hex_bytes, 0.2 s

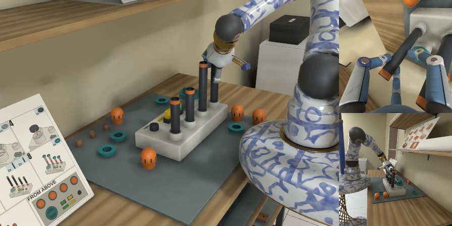R 151 399 1141, -2 69 72, -91 28 -30, 39, tips 0 -19 145, 34 19 147, -19 14 149. Base. Camera 1433, -1 45 89, 100 2 0

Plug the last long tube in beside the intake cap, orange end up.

800800800800800800D528007BB8228008008007EC82E812800800800
